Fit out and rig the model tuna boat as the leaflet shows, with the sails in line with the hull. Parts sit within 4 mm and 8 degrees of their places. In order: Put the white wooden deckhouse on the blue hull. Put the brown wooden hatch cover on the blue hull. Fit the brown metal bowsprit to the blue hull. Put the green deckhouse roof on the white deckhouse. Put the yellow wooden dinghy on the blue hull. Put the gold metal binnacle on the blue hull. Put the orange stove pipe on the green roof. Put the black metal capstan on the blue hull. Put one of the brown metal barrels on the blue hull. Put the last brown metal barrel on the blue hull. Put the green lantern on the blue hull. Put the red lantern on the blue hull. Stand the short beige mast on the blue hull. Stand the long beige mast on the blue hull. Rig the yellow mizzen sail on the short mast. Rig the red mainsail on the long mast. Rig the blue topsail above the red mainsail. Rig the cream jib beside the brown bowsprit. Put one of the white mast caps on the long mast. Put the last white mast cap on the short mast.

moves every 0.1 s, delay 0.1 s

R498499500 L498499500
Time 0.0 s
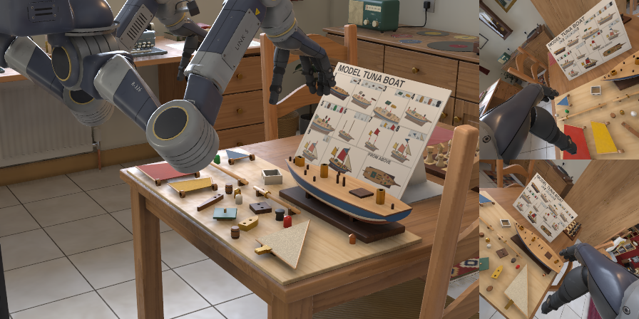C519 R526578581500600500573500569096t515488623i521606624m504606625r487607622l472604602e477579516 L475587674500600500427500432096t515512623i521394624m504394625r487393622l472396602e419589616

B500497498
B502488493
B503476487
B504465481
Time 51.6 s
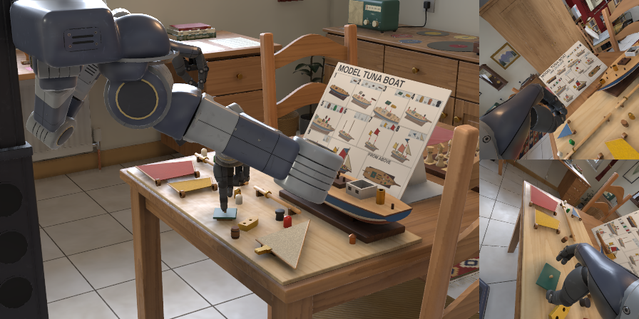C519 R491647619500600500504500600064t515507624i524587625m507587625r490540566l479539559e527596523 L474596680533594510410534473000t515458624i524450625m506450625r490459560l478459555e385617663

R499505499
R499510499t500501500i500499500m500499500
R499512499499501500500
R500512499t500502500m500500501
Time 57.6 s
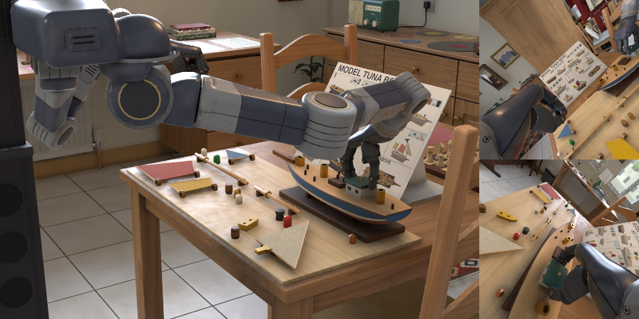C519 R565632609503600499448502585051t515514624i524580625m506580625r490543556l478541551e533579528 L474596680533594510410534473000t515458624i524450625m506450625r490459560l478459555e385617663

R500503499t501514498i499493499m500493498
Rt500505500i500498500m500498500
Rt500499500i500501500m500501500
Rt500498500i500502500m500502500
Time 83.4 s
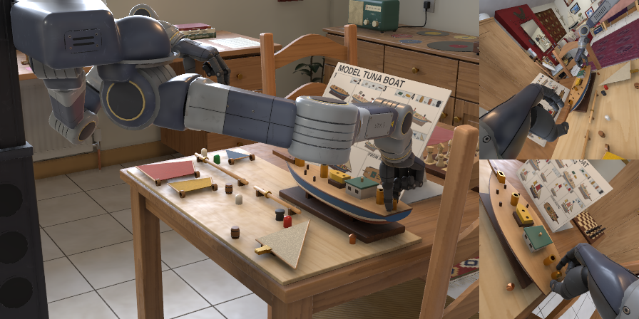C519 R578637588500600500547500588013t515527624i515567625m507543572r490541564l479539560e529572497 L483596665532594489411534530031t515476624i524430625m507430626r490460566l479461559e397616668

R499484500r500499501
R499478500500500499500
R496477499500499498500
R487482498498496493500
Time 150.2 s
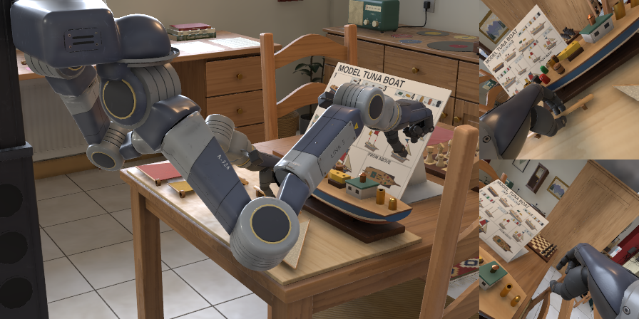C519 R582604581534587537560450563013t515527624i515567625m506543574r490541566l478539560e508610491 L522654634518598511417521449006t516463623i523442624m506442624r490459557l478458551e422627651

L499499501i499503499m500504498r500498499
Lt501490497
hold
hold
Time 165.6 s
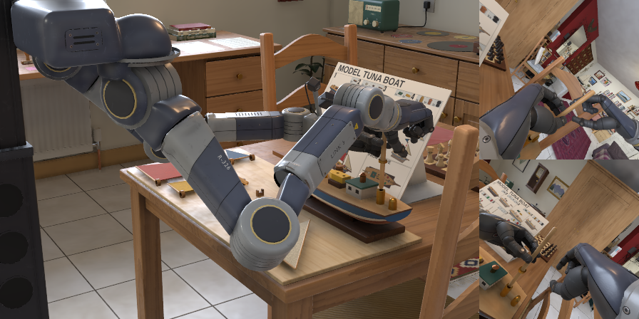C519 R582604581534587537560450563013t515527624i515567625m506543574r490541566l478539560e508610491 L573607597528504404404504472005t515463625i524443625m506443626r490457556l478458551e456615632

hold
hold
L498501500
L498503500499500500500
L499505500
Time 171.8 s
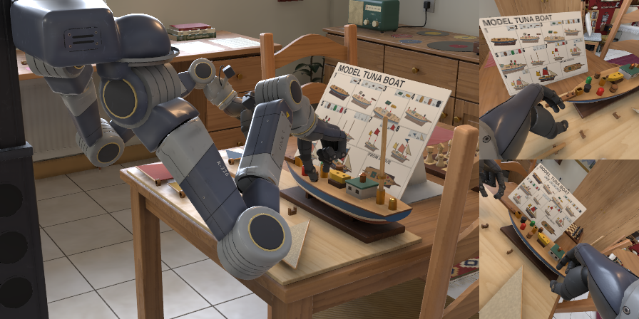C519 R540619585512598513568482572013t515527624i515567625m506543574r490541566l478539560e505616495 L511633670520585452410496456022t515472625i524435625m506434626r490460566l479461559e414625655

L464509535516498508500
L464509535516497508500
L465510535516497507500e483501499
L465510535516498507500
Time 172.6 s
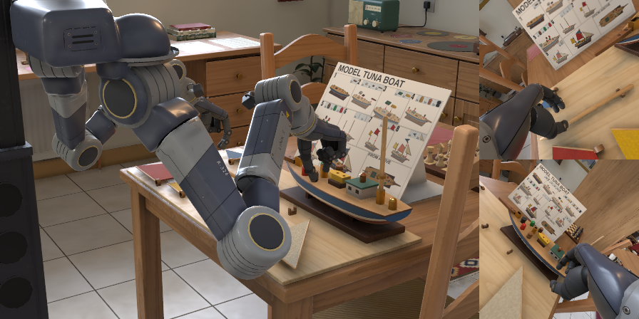C519 R540619585512598513568482572013t515527624i515567625m506543574r490541566l478539560e505616495 L481642702502600496415500448022t515472625i524435625m506434626r490460566l479461559e401628653

L498510501
L499503500
hold
hold
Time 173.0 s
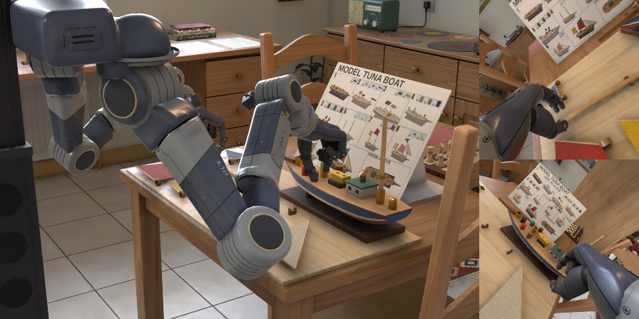C519 R540619585512598513568482572013t515527624i515567625m506543574r490541566l478539560e505616495 L479647704500600500415500447022t515472625i524435625m506434626r490460566l479461559e400629650

hold
L500499499
hold
L501499498
hold
R500500499
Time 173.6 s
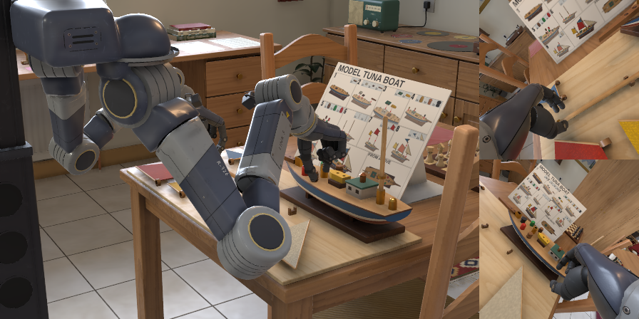C519 R540619585512598513568482572013t515527624i515567625m506543574r490541566l478539560e505616495 L480647704500600500415500447022t515472625i524435625m506434626r490460566l479461559e400629650

hold
hold
L498506499t500498499i500501500m500502499
L498513498t500496499i500503500m500504499
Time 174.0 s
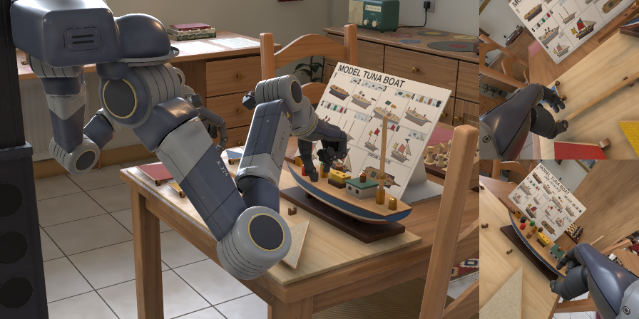C519 R540619585512598513568482572013t515527624i515567625m506543574r490541566l478539560e505616495 L480647704500600500415500447022t515472625i524435625m506434626r490460566l479461559e400629650

L499516499t501495499i499501500m500502499
L499514499t500498500i500502500m500502500
L499508499t500498500i500501500
Lt500500501
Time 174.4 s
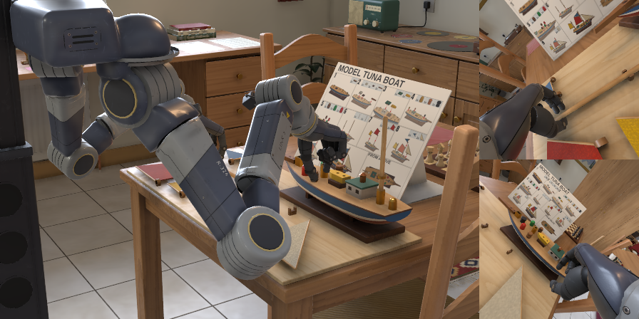C519 R540619585512598513568482572013t515527624i515567625m506543574r490541566l478539560e505616495 L479654703500600500415500447015t515468624i524437625m506437625r490460566l479461559e400631647

L500500500t500497500i500502500m500501500
Lt500498500i500503500m500503500
Lt500495500i500505500m500504500
Li500505500m500504500
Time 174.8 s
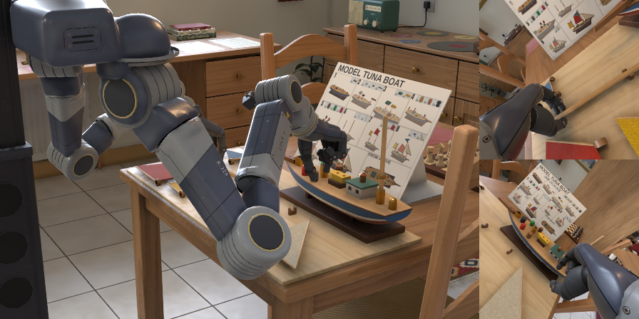C519 R540619585512598513568482572013t515527624i515567625m506543574r490541566l478539560e505616495 L480654703500600500415500447011t515466624i524440625m506440625r490460566l479461559e400631647

Lt500496500i500505500m500504500
Lt500499500i500501500m501500500
Lt500494498i499502499m500501499r500500499
Lt501489496i499504498m500503498r500500497l501499498
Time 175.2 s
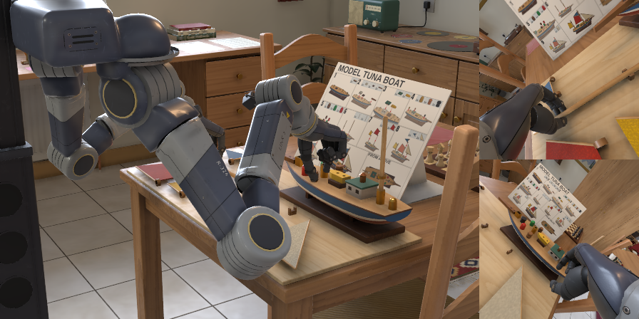C519 R540619585512598513568482572013t515527624i515567625m506543574r490541566l478539560e505616495 L480654703500600500415500447008t515465625i524442626m506442625r490460566l479461559e400631647

Lt501487496i499506498m499505498
Lt501489496r500500497l501500497
Lt501489496m500505498r500500497l500500498
Li498506498l500500498
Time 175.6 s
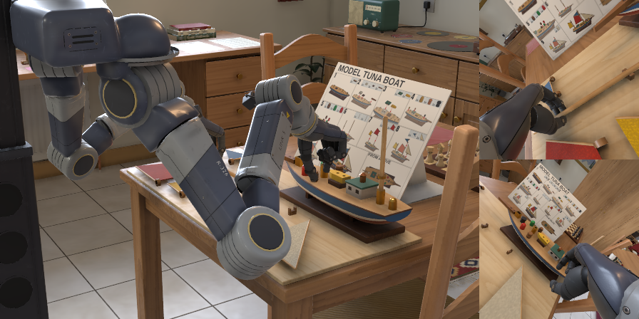C519 R540619585512598513568482572013t515527624i515567625m506543574r490541566l478539560e505616495 L480654703500600500415500447005t515463624i524443626m506442625r490460563l479461557e400631647

Lr500500497l500500498
hold
Lr500499497l501499498
L499496499
L499492499r500499498l500499498
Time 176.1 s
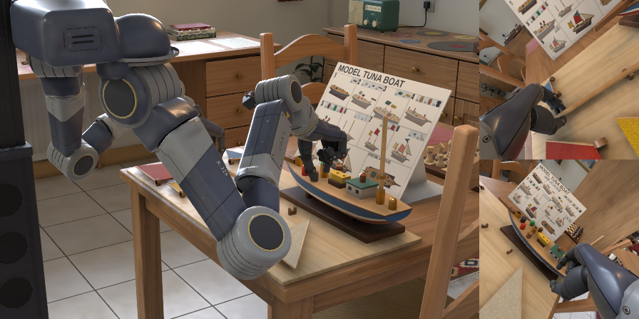C519 R540619585512598513568482572013t515527624i515567625m506543574r490541566l478539560e505616495 L480654703500600500415500447005t515463624i523443626m506442625r490460559l479460554e400631647

L500485499500501499500
L502479497498501499500
L510477490493501497500r500499499l500499499e503491517
L519478482488502494500
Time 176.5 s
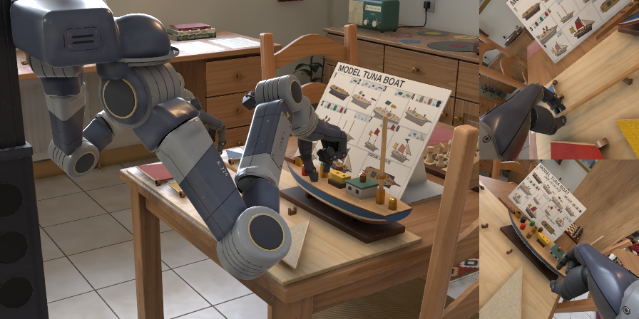C519 R540619585512598513568482572013t515527624i515567625m506543574r490541566l478539560e505616495 L480648703501600499415500448005t515463624i523442626m506442625r490459557l478459552e401630649

L524480477485502493500
L526482475483502493500r499499499
L527482474482503492500
L527481474482503492500
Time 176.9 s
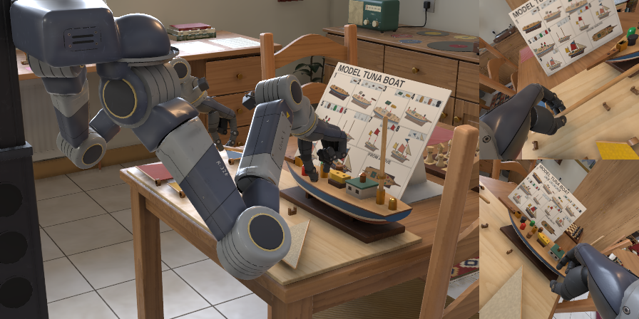C519 R540619585512598513568482572013t515527624i515567625m506543574r490541566l478539560e505616495 L490640693510597478413497451005t515462624i523443626m507442625r490458556l478458551e405626655

L527482474482502492500
L527482474482502492500
L527482475483502491500
L527482475483502491500e513496503
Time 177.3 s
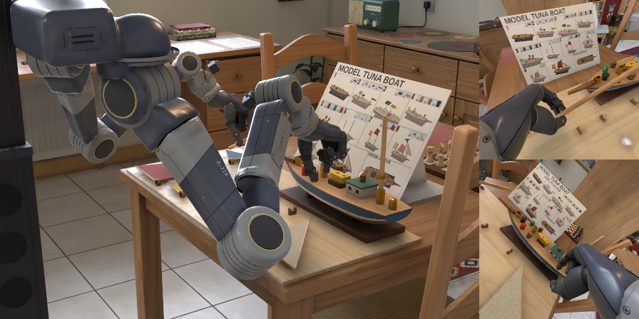C519 R540619585512598513568482572013t515527624i515567625m506543574r490541566l478539560e505616495 L503631681519586452411495455005t515462624i523442626m507442625r490458556l478458551e412624658

L527483474483503492500
L528484473483503492500
L528484473482502492500
L527483474482502492500
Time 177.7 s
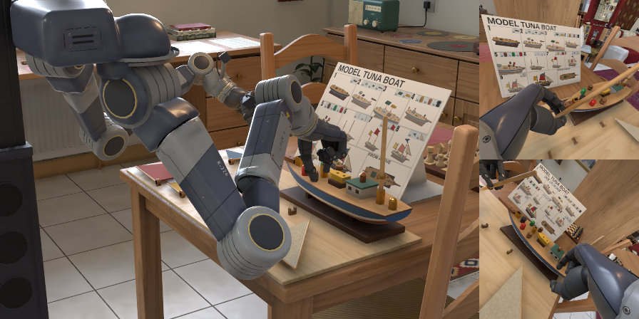C519 R540619585512598513568482572013t515527624i515567625m506543574r490541566l478539560e505616495 L516623668526568431408495461005t515462624i523443626m507442625r490458556l478458551e418623658

L527483474483502492500
L528484473483502492500
L528484473482502492500
L527484473482502491500
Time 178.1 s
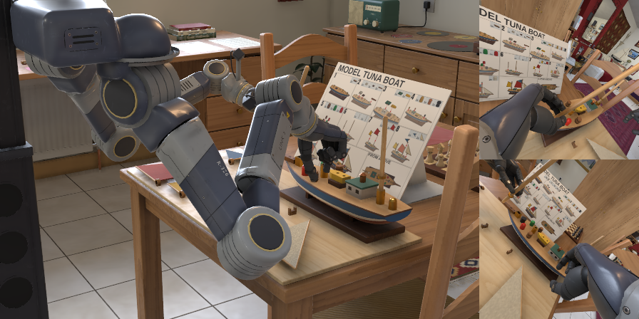C519 R540619585512598513568482572013t515527624i515567625m506543574r490541566l478539560e505616495 L528615656529544415406496465005t515462624i523443626m507442625r490458556l478458551e425622656

L527484472483502491500
L528484472483502492500
L527486474483502493500
L523491477485501493500
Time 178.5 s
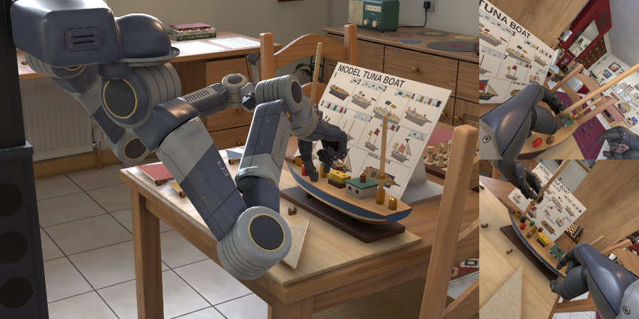C519 R540619585512598513568482572013t515527624i515567625m506543574r490541566l478539560e505616495 L541607644530516406405498470005t515462624i523443626m507442625r490458556l478458551e434622651

L514503485491500496500e509500493
L504513494496500498500
R498499500 L499510499499500499500
Lt501490497m499506497r500499500
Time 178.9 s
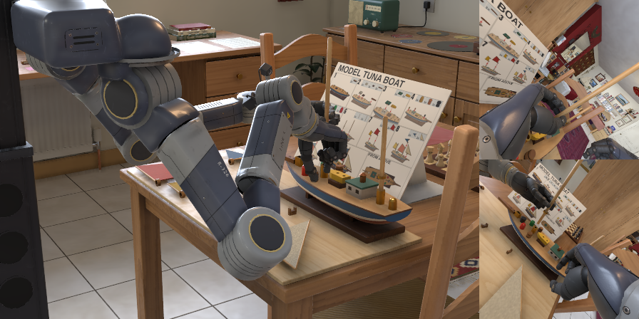C519 R540619585512598513568482572013t515527624i515567625m506543574r490541566l478539560e505616495 L548608637529500404404500471005t515462624i523443626m507442625r490458556l478458551e438622647

L499500500
hold
hold
L499501500
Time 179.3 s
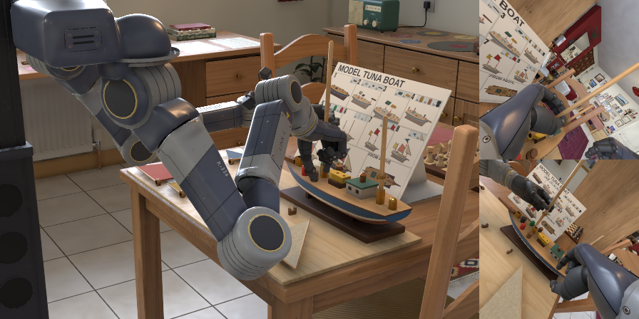C519 R540619585512598513568482572013t515527624i515567625m506543574r490541566l478539560e505616495 L548609637529500404404500471005t515463624i523443626m506443625r490457556l478458551e438622647

L498503500499500500500
L498504499
L499505499499500499500
L499505500
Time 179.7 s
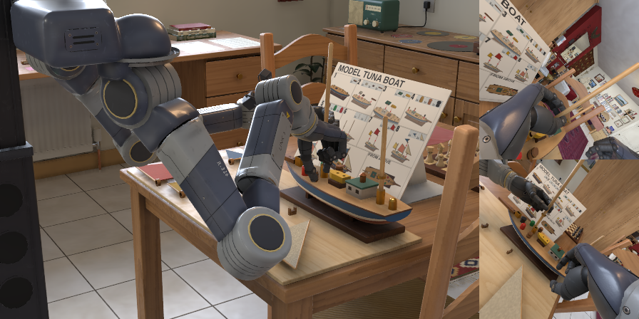C519 R540619585512598513568482572013t515527624i515567625m506543574r490541566l478539560e505616495 L548610637529499404404500471005t515463624i523443626m506443625r490457556l478458551e438623646

L498505500
L499504500
L499504499m500505498
L499505499
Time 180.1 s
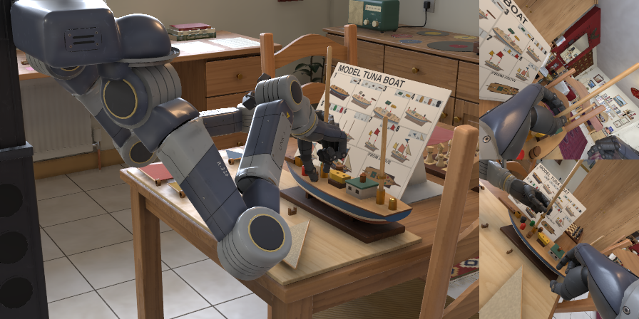C519 R540619585512598513568482572013t515527624i515567625m506543574r490541566l478539560e505616495 L548612637529498404404501471005t516463624i523443626m506443624r490457556l478458551e438623646

L499504500t500494498m500501500
L499502500i500503499
Lt499507502i501502501m501501502r500503510l501503508
hold
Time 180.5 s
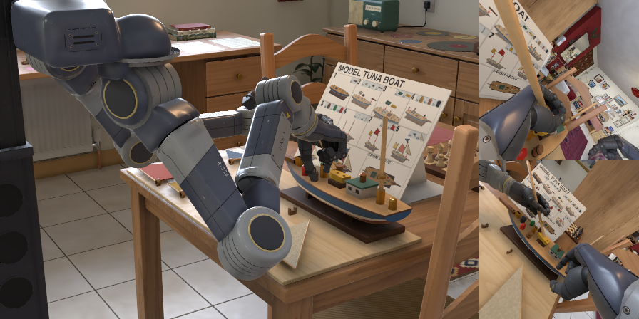C519 R540619585512598513568482572013t515527624i515567625m506543574r490541566l478539560e505616495 L548614637529498404404501471000t515456622i523446624m506446623r490457556l478458551e438623645

Li500503501m500502502
Lt500499500i500501499m499500500
Lt501492498i499503498m500502498r500500499l500499499
Lt502488497i499504498m500504498r500500497l501500497
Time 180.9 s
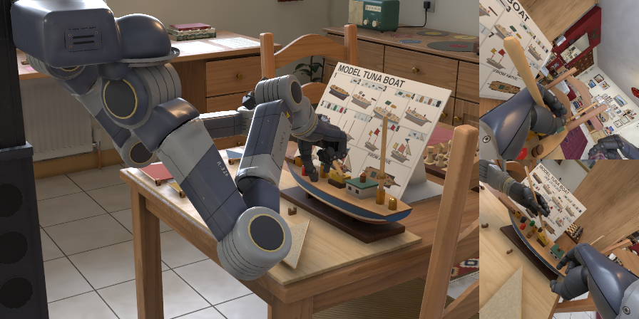C519 R540619585512598513568482572013t515527624i515567625m506543574r490541566l478539560e505616495 L548614637529498404404501471000t515462624i523449626m506448625r490460566l479461559e438623645

Lt501489497i499504499m500504498l501500497
Lt500498500i500501500m500501500r500500497l501499497
Lr500500497l500500498
Rt500499501i500501501m500500501 Li500502499l500499498
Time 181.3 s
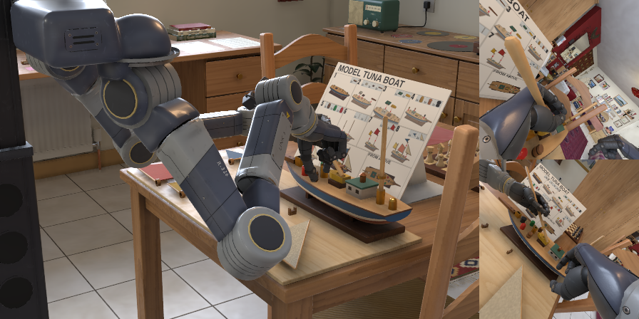C519 R540619585512598513568482572013t515527624i515567625m506543574r490541566l478539560e505616495 L548614637529498404404501471000t515457624i523449625m506449624r490460563l479461556e438623645

Rt500492502i500510502m499501510 Lr500499498
Rt500479502i501523502m498510530 Ll500499500
Rt500469500i504531499m498536546 Lr500499500
Rt500470497i508527497m498558538
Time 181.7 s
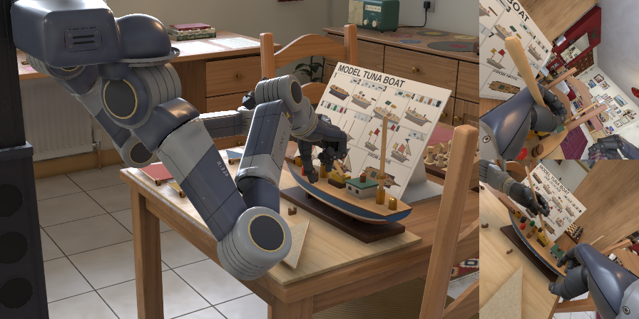C519 R540619585512598513568482572028t515518626i515579628m506544588r490541566l478539560e505616495 L548614637529498404404501471000t515458624i524449625m506449625r490459560l479460554e438623645

Rm502545518
Rm502527502
Rm502512499
Ri501501500m501507500
